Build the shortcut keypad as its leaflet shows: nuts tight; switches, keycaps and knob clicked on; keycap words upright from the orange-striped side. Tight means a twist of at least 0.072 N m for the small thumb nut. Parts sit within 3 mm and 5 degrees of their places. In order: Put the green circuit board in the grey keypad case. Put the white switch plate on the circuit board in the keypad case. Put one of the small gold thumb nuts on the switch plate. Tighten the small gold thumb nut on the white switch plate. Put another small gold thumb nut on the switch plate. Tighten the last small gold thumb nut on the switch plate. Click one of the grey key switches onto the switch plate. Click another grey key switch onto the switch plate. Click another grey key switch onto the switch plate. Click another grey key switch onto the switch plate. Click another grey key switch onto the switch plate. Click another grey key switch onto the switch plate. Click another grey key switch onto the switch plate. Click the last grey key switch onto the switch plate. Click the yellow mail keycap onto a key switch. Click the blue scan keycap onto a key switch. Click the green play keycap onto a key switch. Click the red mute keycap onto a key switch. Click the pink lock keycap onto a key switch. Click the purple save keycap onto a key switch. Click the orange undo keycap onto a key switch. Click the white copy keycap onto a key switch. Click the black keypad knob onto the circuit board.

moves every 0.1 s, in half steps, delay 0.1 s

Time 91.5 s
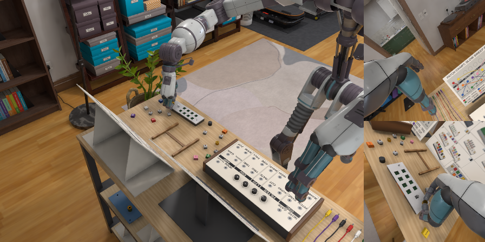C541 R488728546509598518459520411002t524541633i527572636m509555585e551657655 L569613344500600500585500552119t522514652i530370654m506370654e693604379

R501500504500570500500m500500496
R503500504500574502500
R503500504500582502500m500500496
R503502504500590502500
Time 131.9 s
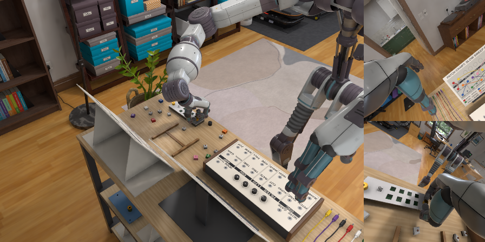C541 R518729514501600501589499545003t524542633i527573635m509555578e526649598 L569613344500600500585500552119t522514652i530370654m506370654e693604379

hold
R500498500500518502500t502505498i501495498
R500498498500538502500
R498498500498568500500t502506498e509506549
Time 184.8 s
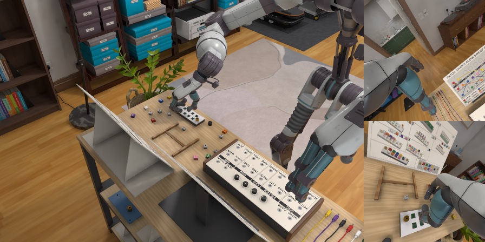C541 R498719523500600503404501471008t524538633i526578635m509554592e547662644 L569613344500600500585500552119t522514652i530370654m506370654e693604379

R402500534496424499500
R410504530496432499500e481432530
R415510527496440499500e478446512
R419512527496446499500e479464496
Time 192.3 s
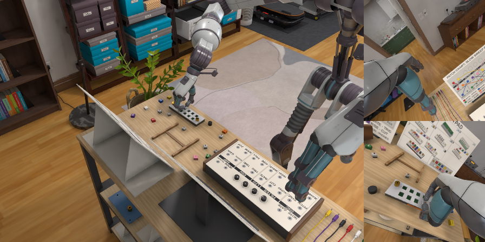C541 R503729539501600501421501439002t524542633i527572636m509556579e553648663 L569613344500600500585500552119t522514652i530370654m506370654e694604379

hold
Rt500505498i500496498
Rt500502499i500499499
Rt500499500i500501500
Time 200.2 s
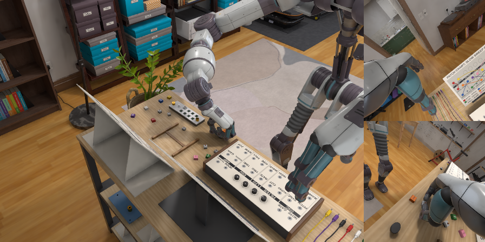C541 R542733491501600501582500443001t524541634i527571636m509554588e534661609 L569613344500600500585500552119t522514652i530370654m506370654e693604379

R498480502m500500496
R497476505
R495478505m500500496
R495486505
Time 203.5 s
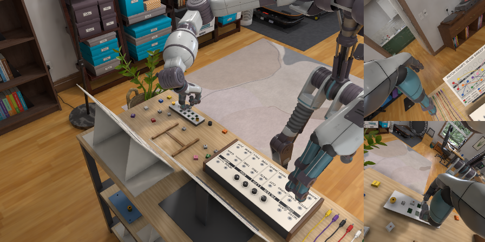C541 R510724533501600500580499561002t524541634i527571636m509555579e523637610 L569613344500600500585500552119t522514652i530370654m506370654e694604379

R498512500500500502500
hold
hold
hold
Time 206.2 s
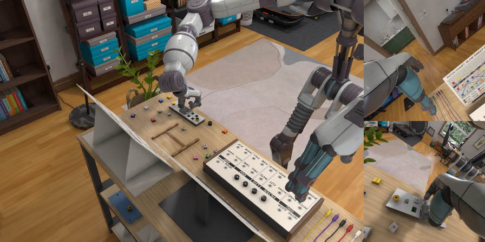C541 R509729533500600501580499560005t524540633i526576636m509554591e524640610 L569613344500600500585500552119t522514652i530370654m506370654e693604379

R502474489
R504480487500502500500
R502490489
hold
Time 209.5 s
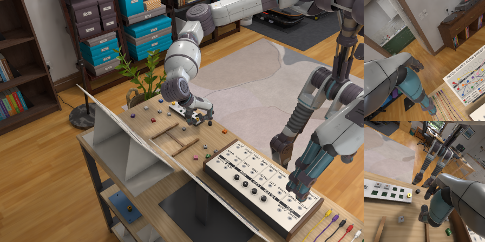C541 R520720494501600501596499529008t524538633i526578635m509554593e523643583 L569613344500600500585500552119t522514652i530370654m506370654e693604379

R521520391498524500500e518520418
R518526409498518500500e518518428
R513526437
R507520460
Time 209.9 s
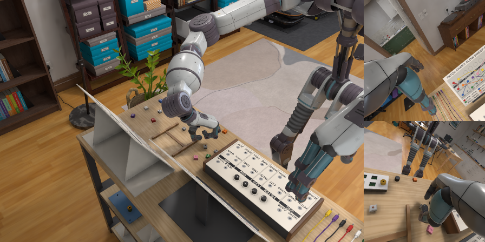C541 R524724476501600502599499517008t524538633i526578635m509554593e526645570 L569613344500600500585500552119t522514652i530370654m506370654e693604379

R501510484
R501506496
hold
hold
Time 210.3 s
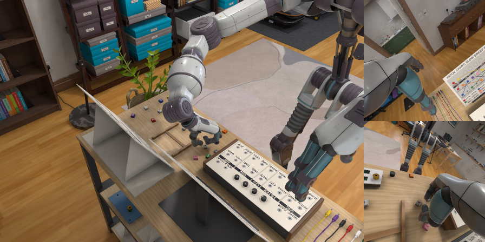C541 R524726472501600501599499516008t524538633i526578635m509554593e527647565 L569613344500600500585500552119t522514652i530370654m506370654e693604379

hold
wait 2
R502510510
R505520517
R505530519500502500500
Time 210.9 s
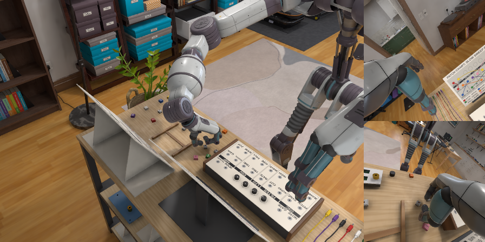C541 R524727473500600501599499517008t524538633i526578635m509554593e527648566 L569613344500600500585500552119t522514652i530370654m506370654e693604379

R504528511
R501524506
R500518502
hold
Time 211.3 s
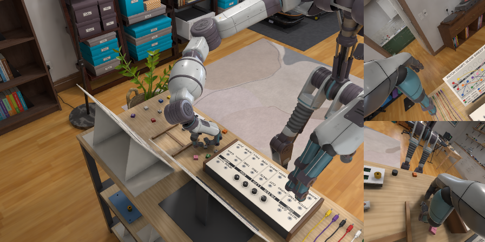C541 R525732476501600500599499516008t524538633i526578635m509554593e528650568 L569613344500600500585500552119t522514652i530370654m506370654e693604379

hold
hold
hold
R500502500t500499500i500499500
Rt500503500i500496500
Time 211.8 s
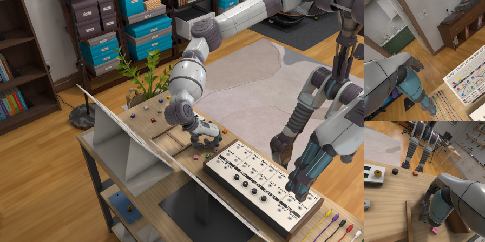C541 R525733476500600500599499516008t524538633i526578635m509554593e528651567 L569613344500600500585500552119t522514652i530370654m506370654e693604379

hold
Rt500504500i501496500
Rt500504500i501495500
hold
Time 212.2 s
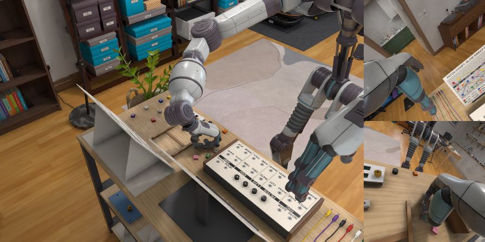C541 R525733476500600500599499516004t524540633i527574635m509554593e528651567 L569613344500600500585500552119t522514652i530370654m506370654e693604379

Rt500503500i500496501
Rt500500499i500499499
Rt500503498i500498498m500500498
Rt501505497i501496497m500499496
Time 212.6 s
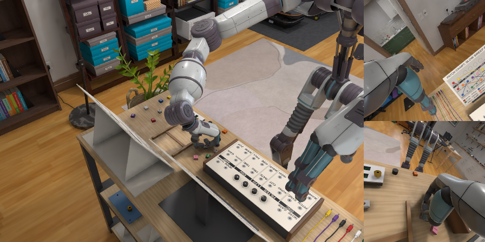C541 R525733476500600500599499516001t524541634i527572636m509554593e528651567 L569613344500600500585500552119t522514652i530370654m506370654e693604379

R500500500
R500494500t501506498i501494498m500500496
R500488500m500500496
R498480502m500500496
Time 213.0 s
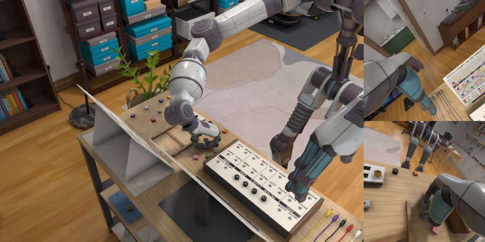C541 R525733476501600500599499516001t524542633i527572635m509553589e528651568 L569613344500600500585500552119t522514652i530370654m506370654e693604379

R499478506t501506497m500500496
R497480509
R499486506m500500496
R499492504
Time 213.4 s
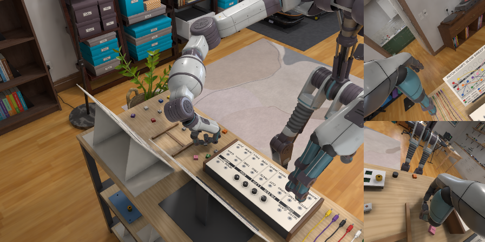C541 R525728477500600500599500516001t524541634i527571636m509553584e527649569 L569613344500600500585500552119t522514652i530370654m506370654e693604379

hold
R500500500m500501498
hold
R500498500e496492501
R499488508m500502499e494488509
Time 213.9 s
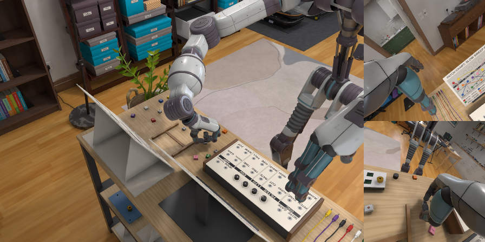C541 R525727477501600500599499516001t524541634i527571636m509554580e527648570 L569613344500600500585500552119t522514652i530370654m506370654e693604379

R495476519500498500500e492484522
R489464541500492500500e489480539
R487458561500486500500e485476551
R482464580500478500500e485476564
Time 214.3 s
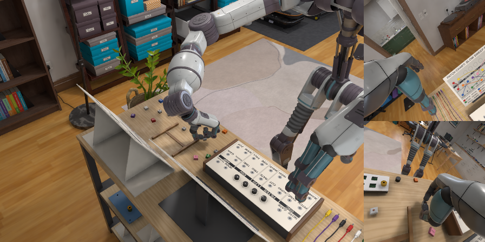C541 R523722483500600500598500519002t524541634i527571636m509556579e524644577 L569613344500600500585500552119t522514652i530370654m506370654e694604379

R478474593500472500500e488476567
R477488600502466498500e490480567
R477494600502464498500e493482564
R479502599502466500500e495484566
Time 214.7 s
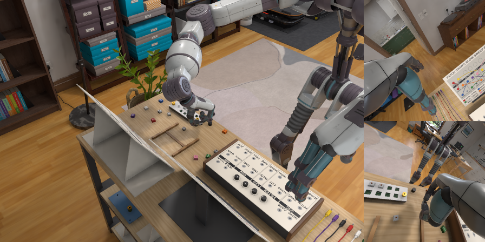C541 R520717499500600499593500536002t524541634i527571636m509556579e522641588 L569613344500600500585500552119t522514652i530370654m506370654e694604379

R477504600502468500500e500484567
R478510595502472500500e501488563
R481518585502478500500e504492556
R487530561502486500500
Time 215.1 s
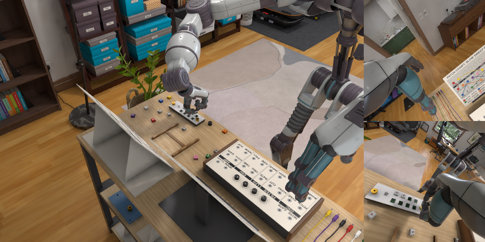C541 R515718519500600499583500556002t524541634i527571636m509556579e522638602 L569613344500600500585500552119t522514652i530370654m506370654e694604379

R492536536
R497536515
R499524504
R500512500
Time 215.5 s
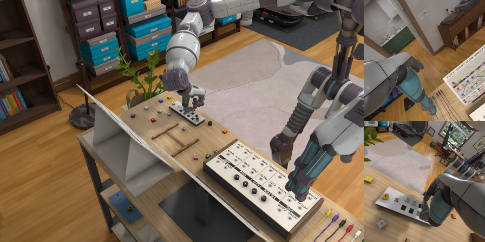C541 R514725528501600500580500561002t524541634i527571636m509556579e523639607 L569613344500600500585500552119t522514652i530370654m506370654e693604379

hold
hold
hold
hold
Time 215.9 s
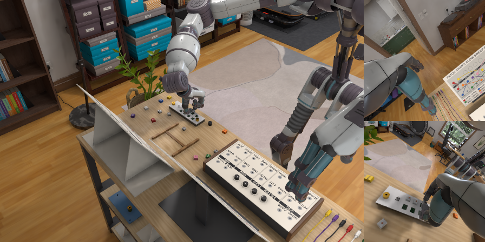C541 R514726528500600500580500561002t524541634i527571636m509556579e523640607 L569613344500600500585500552119t522514652i530370654m506370654e693604379

R500506498500498500500
R498512500500496500500
R498514500
R498512500
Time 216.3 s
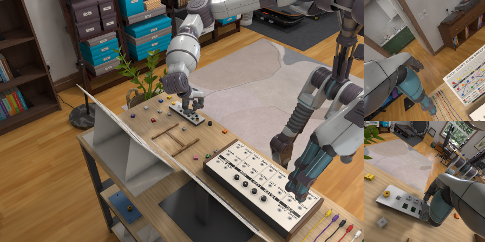C541 R513728528501600500579499562002t524541634i527571636m509556579e524640607 L569613344500600500585500552119t522514652i530370654m506370654e693604379

hold
hold
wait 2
Rt501503499i501497498
R500500500t499500500i500499500
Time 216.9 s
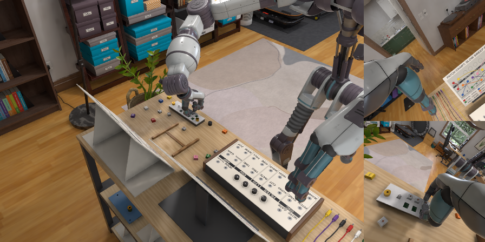C541 R513729528501600500578500562002t524542633i527572636m509556579e524641607 L569613344500600500585500552119t522514652i530370654m506370654e693604379

Rt500499500i500501500
hold
Rt501498500i500502500
Rt500498500i499504500m500499506
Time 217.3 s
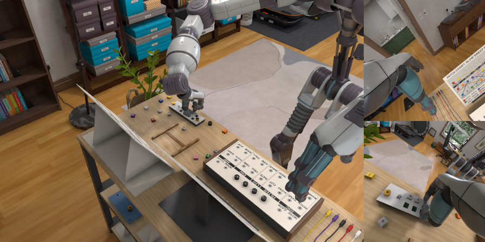C541 R513729528500600500578500562003t524541633i527572636m509556579e524641607 L569613344500600500585500552119t522514652i530370654m506370654e693604379

Rt500499500m500500507
Rt500501500m500500507
R500494498m500500507
R501482496m500499506
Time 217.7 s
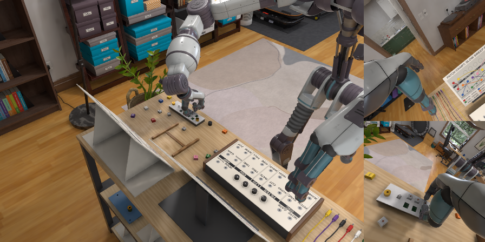C541 R513728528500600500578500562006t524540633i526576636m509556586e524641607 L569613344500600500585500552119t522514652i530370654m506370654e693604379

R503474491m500499506
R504476489500502500500
R504486489
hold
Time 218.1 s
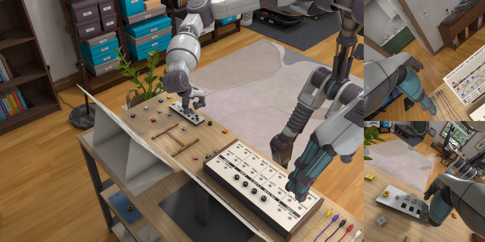C541 R514724526500600500579500561004t524541633i526576636m509554593e523639606 L569613344500600500585500552119t522514652i530370654m506370654e693604379

R499498496
hold
hold
hold
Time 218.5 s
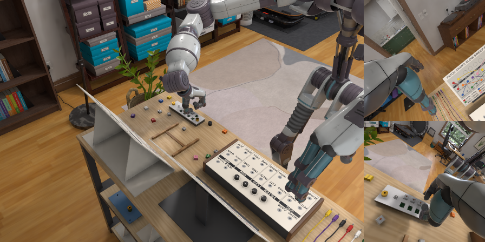C541 R514724526500600500579500561005t524541633i526576636m509554593e523639606 L569613344500600500585500552119t522514652i530370654m506370654e693604379

R506502509
R509502519
R510506525
R510508523500502500500e502494520
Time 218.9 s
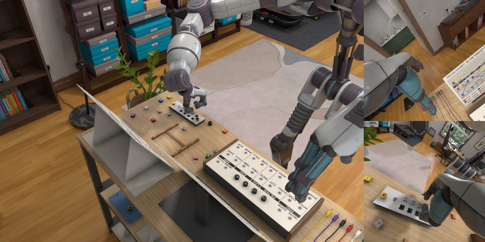C541 R515724528500600500579500561005t524541633i526576636m509554593e524639609 L569613344500600500585500552119t522514652i530370654m506370654e693604379

R507516515
R503522506
R500526502
R500522500
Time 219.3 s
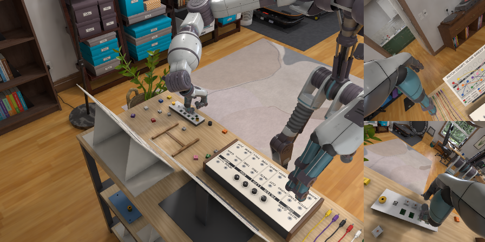C541 R516727530500600500580500561004t524541632i526576636m509554593e524639610 L569613344500600500585500552119t522514652i530370654m506370654e694604379

R502526502i500500499
R502528502
R502528502t499498503
Rt499497504
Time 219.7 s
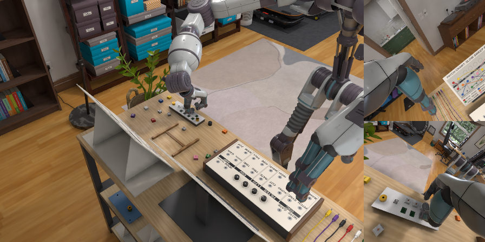C541 R516728530499600499580501560002t525543629i526576635m509554593e524640610 L569613344500600500585500552119t522514652i530370654m506370654e694604379

Rt499497505
Rt499496506
R503520504t499493508i500502500
R495504505t499492509
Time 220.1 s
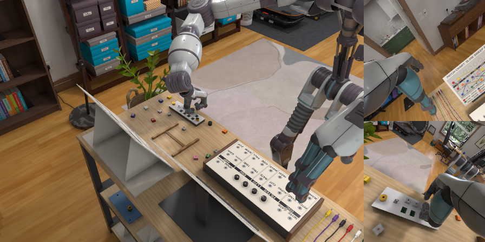C541 R516728530499600499580501560003t525542629i526576635m509554593e524640610 L569614344500600500585500552119t522514652i530370654m506370654e693604379

R483486505504506497500t499491509
R452470506502528498500t499490508
R426460505502554498500
R420464508500574498500t501500499e500482522
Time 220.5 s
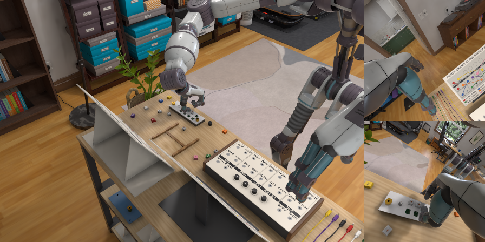C541 R508723531500600500589500545013t523533638i526578635m509554593e524639612 L569613344500600500585500552119t522514652i530370654m506370654e693604379

R428478509500582500500t501504496e503488530
R435488510500584500500t501505495e507496537
R438496507498584500500e511502541
R440500507498586500500e514502546
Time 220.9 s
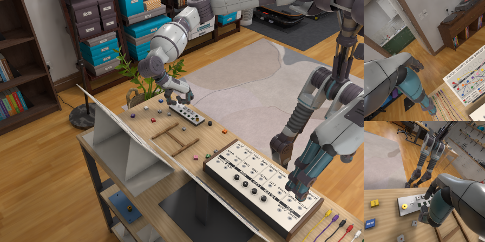C541 R496719533501600501600500495009t524537634i526578635m509554593e524637616 L569613344500600500585500552119t522514652i530370654m506370654e693604379

R438502507498586500500e515500550
R438508507498586500500t500501500e515502550
R436516507498584502500e517504548
R432518506496576503500e515504540
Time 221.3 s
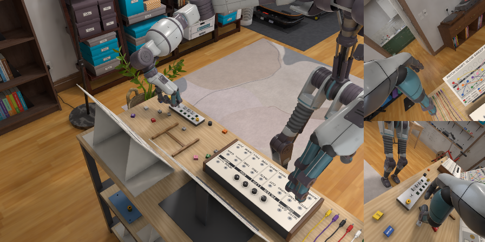C541 R483721534501600501579500439008t524538633i526578635m509554593e527638624 L569613344500600500585500552119t522514652i530370654m506370654e693604379

R434524508496564503500
R446526508498542502500
R460518503498520502500
R478510500
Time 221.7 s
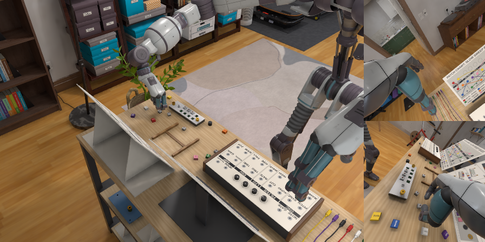C541 R470725535501600501550500413008t524538633i526578635m509554593e529639628 L569613344500600500585500552119t522514652i530370654m506370654e693604379

hold
hold
hold
hold
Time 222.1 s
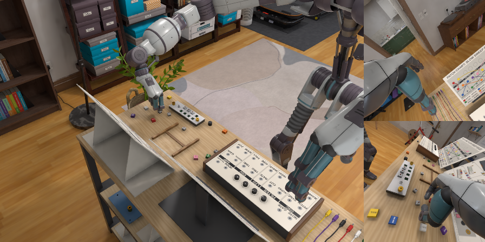C541 R469725535500600500550500413008t524538633i526578635m509554593e529640628 L569613344500600500585500552119t522514652i530370654m506370654e693604379

hold
hold
hold
R510510500
R518520501
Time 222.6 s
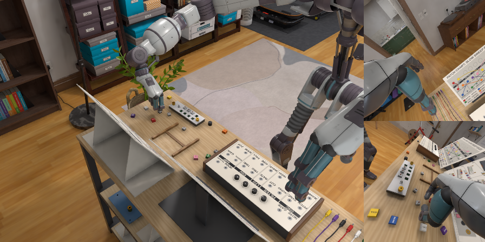C541 R469725535500600500550500413008t524538633i526578635m509554593e529640628 L569613344500600500585500552119t522514652i530370654m506370654e693604379

R521530502
R513528502
R504524501
R502518500
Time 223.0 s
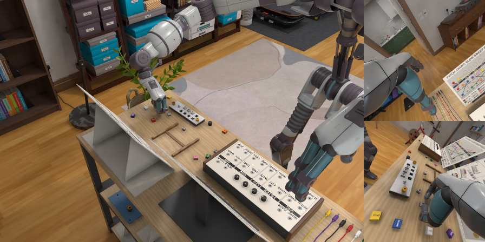C541 R472730536500600500550500413008t524538633i526578635m509554593e530642629 L569613344500600500585500552119t522514652i530370654m506370654e693604379

R500510498
hold
R500500500
hold
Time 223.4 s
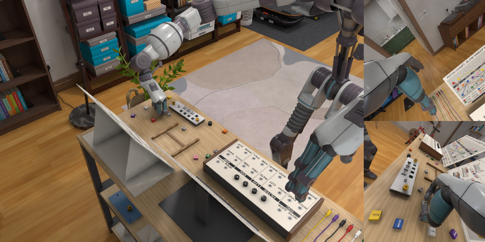C541 R472733535500600500550500413008t524538633i526578635m509554593e530643628 L569613344500600500585500552119t522514652i530370654m506370654e693604379

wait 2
Rt500503500i500497500
Rt500504500i500495500
Rt500504500
Rt500504500i501495500
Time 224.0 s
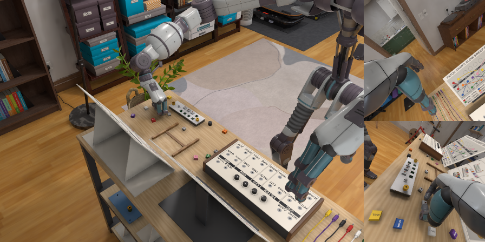C541 R472733536500600500550500413003t524541633i527575635m509554593e530643629 L569613344500600500585500552119t522514652i530370654m506370654e693604379

Ri501495500
Rt500499499i500499499
Rt500501498i500498498m500500498
Rt500504497i500497497m500499496
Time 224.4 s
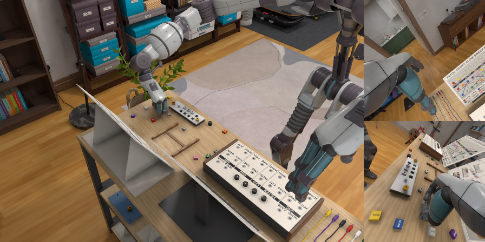C541 R472733536500600500550500413002t524542634i527572635m509554593e530643629 L569613344500600500585500552119t522514652i530370654m506370654e693604379

R500498500i501496498
R500492500t501506498i501495498m500500496
R502484500m500500496
R504478499m500500496
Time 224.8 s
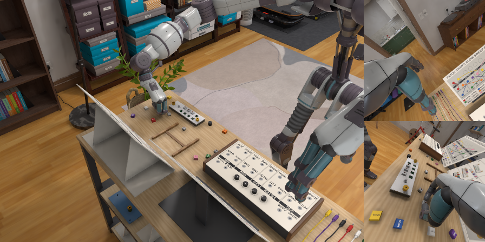C541 R472731536500600500550500413001t524542633i527573635m509554587e530642629 L569613344500600500585500552119t522514652i530370654m506370654e693604379

R506478499m500500496e497484509
R508482499t500505498m500500496
R506488499
Rm500500496
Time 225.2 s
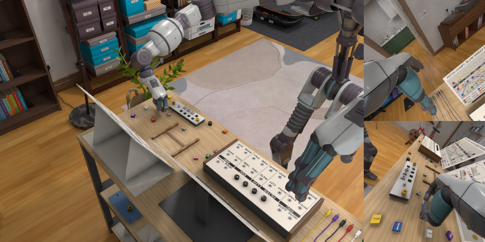C541 R474728535500600500550500413001t524542633i527573635m509554583e530640631 L569613344500600500585500552119t522514652i530370654m506370654e693604379

hold
hold
R506490497m500502498
R515478495500502500500
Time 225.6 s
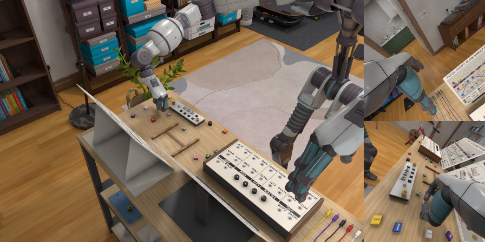C541 R474727535500600500550500413001t524542633i527573635m509554580e530640631 L569613344500600500585500552119t522514652i530370654m506370654e693604379

R523470494500512500500
R531468492500524500500
R535472492500534500500
R537478491498538500500
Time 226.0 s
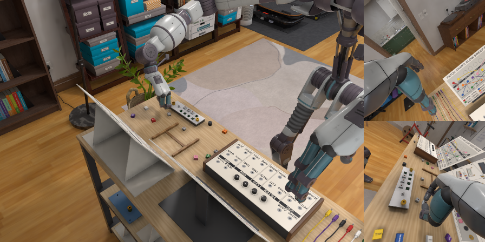C541 R479721534500600501540501408002t524542633i527573635m509556578e531637636 L569613344500600500585500552119t522514652i530370654m506370654e693604379

R537486491498538498500
R537490491498538498500e516476544
R535492492500538500500
R533494492500538500500
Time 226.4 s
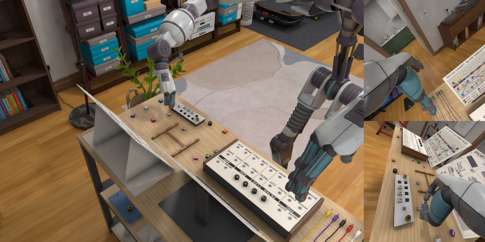C541 R486718532500600501513501401002t524542633i527573635m509556578e535633646 L569613344500600500585500552119t522514652i530370654m506370654e693604379

R531496492498538500500
R531498492498538500500
R533498494498538500500
R533498492498538500500
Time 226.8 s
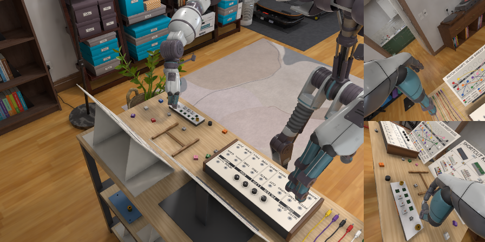C541 R494718530500600501483501401002t524542633i527573635m509556578e538629653 L569613344500600500585500552119t522514652i530370654m506370654e693604379

R531500492500538500500
R533502490500538500500
R533500490500538500500e507506507
R533500492500538500500e507508505
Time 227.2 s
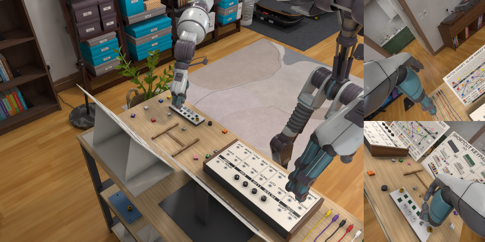C541 R500718528501600501457501410002t524542633i527573635m509556578e540630656 L569613344500600500585500552119t522514652i530370654m506370654e693604379

R533500492500538500500e507516503
R535504492500538500500e506524497
R539506489500540500500e503528493
R538506487500538502500e500528488
